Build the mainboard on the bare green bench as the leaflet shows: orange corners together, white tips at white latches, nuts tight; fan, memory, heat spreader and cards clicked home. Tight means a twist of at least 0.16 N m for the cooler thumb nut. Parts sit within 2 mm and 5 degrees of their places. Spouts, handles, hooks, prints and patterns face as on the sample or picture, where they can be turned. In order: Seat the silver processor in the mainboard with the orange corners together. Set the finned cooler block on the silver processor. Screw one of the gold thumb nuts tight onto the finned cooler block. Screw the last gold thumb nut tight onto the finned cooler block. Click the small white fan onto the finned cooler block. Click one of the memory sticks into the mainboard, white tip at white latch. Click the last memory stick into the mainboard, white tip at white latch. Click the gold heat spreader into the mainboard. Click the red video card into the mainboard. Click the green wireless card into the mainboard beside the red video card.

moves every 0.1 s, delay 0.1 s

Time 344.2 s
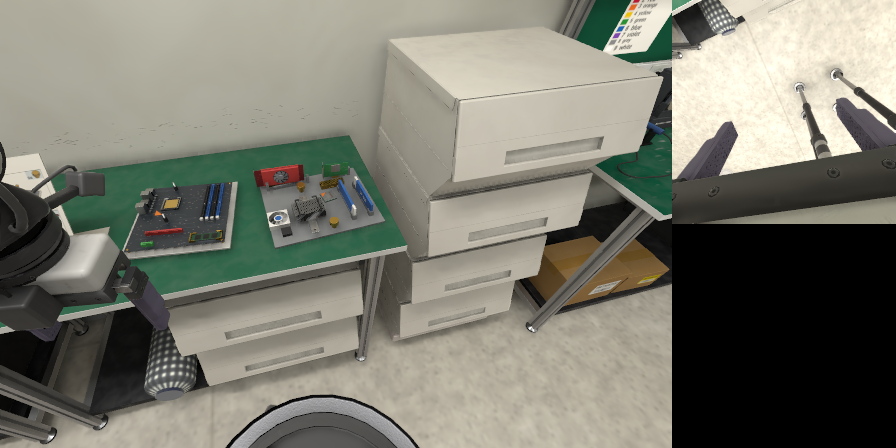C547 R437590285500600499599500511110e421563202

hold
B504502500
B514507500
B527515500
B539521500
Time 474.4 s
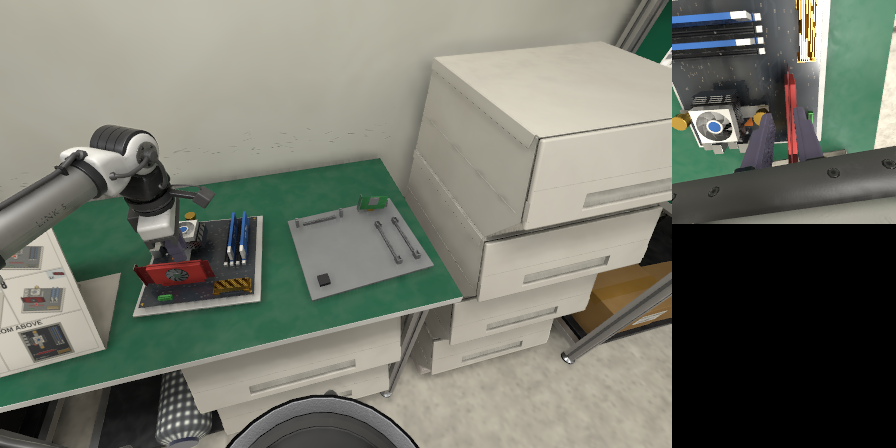C547 R430625343497600499543501410022e414560257

R551501528502455501500e513488541
R551501528502454502500e517487544
R551500528502455502500e520488544
R551500528502455501500e520496544
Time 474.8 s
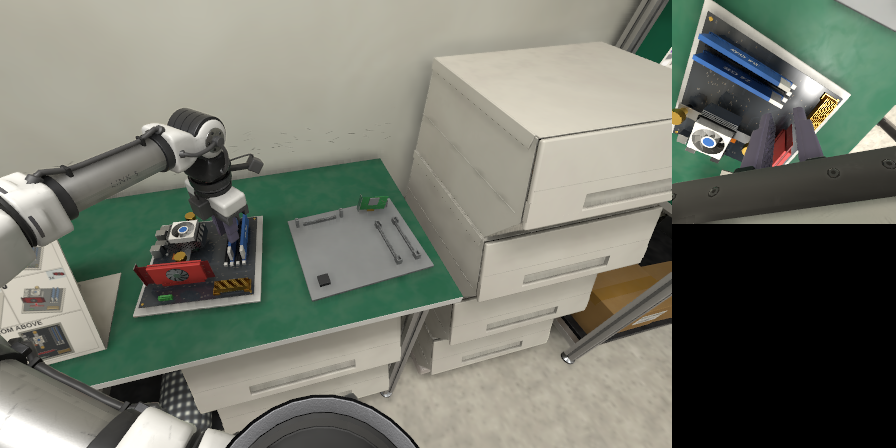C547 R451626355494600499589505454022e421555275

R551500528503454501500e520507545
R551501528503454502500e523505543
R551501528504455502500e529499543
R551500528504455502500e534494541
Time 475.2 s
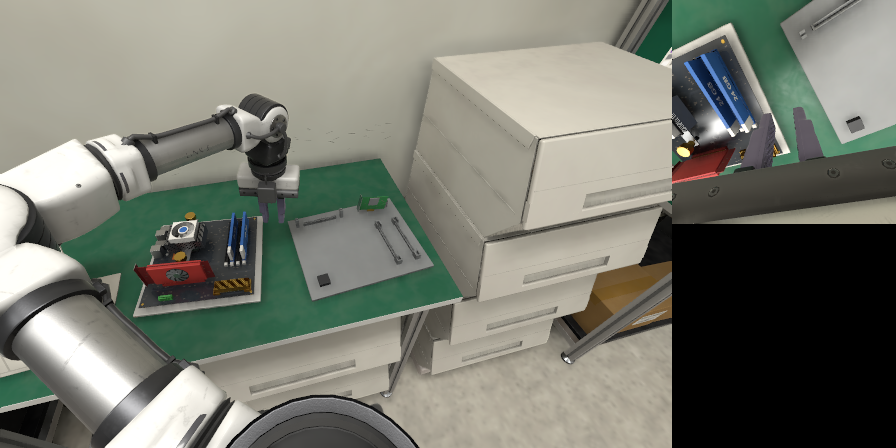C547 R470626365492600499599508510022e428556290

R551501528505455501500e537495539
R550501529505455501500e540497538
R550500529505455502500e543498536
R551500528505455502500e546499534
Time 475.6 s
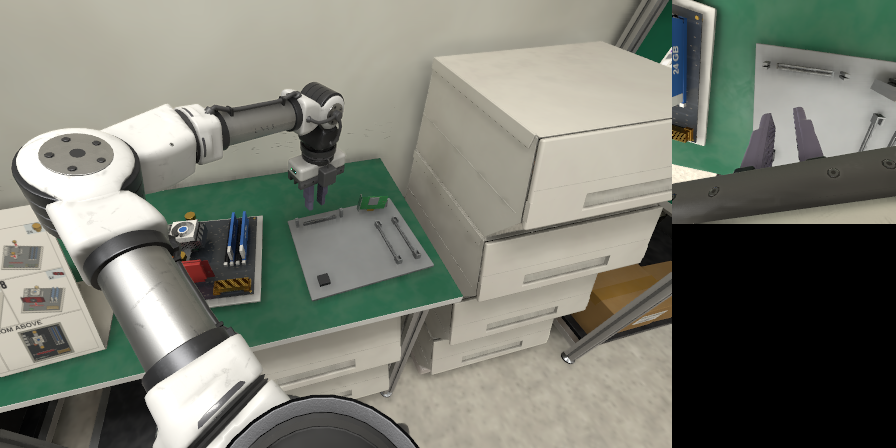C547 R494626379489599500566507574022e448554311

R551501528506456502500e549501531
R548501527506458501500e548503527
R543502525506461501500
R536505520505467501500
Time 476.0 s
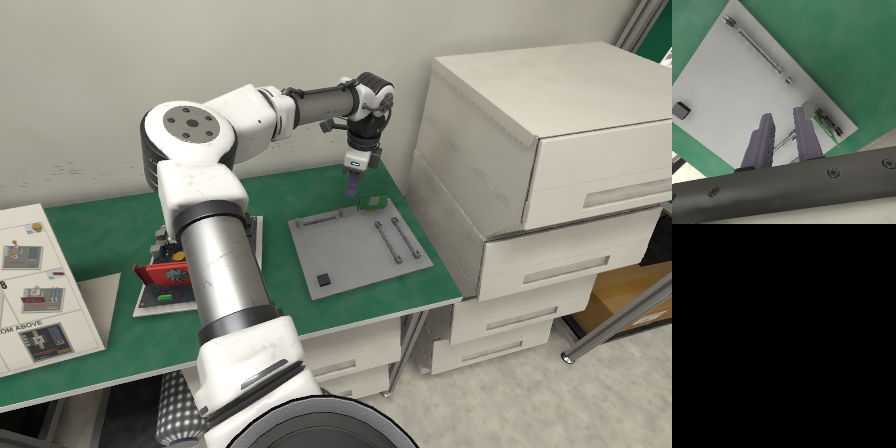C547 R513626389487599500517502599022e464554320

R528509515504475501500
R516512509503485501500
R507511504502493500500
R502507502501498500500
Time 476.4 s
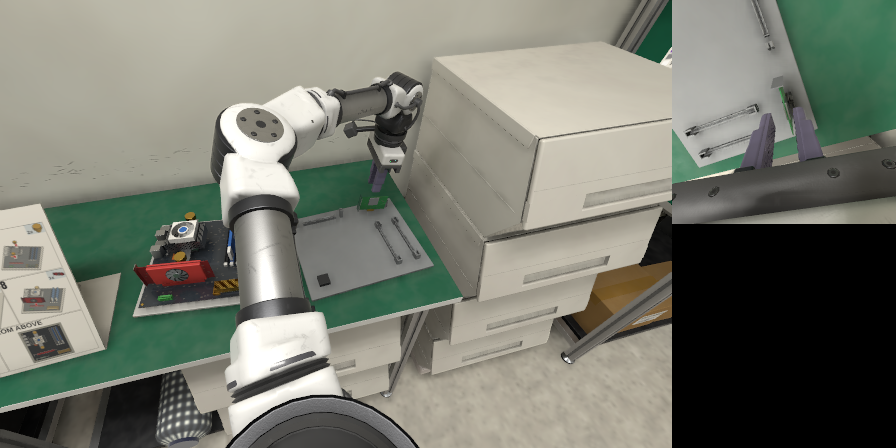C547 R525630396485599500478496598022e478559327

hold
hold
hold
R499508500499500500500
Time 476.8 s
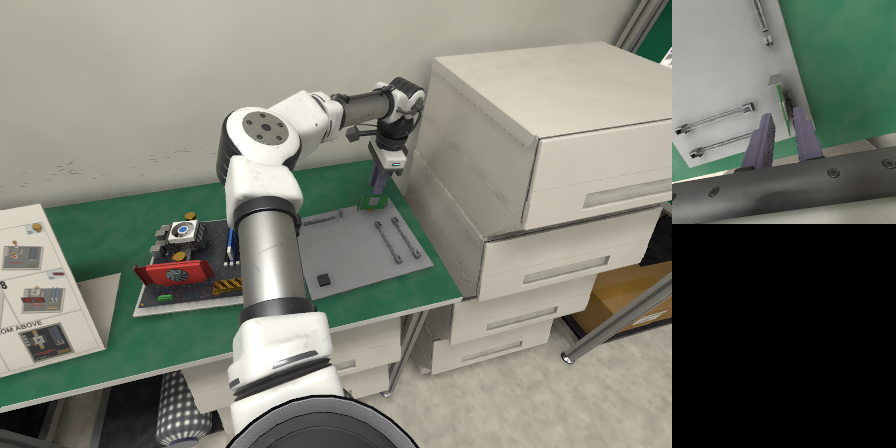C547 R526631396485599501477496597022e478560327

R499517500498500501500e505507503
R500523500
R501521500
R500516500
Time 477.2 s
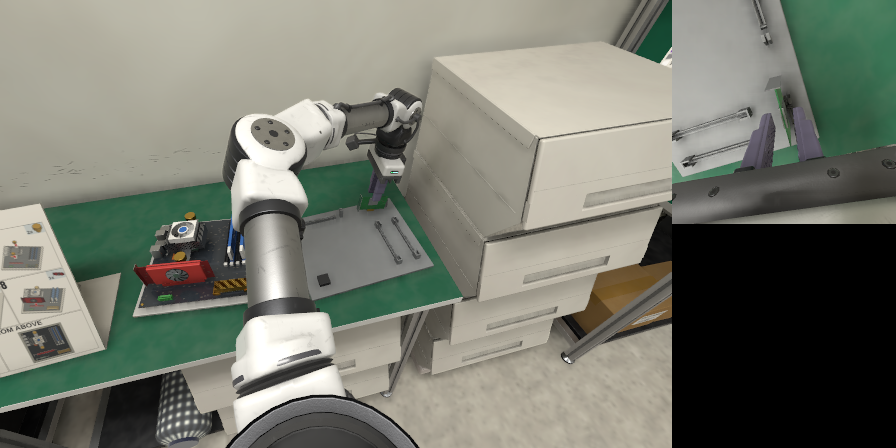C547 R526639396484599499477497597022e479564328

R500510500
R500504500
hold
R500500500
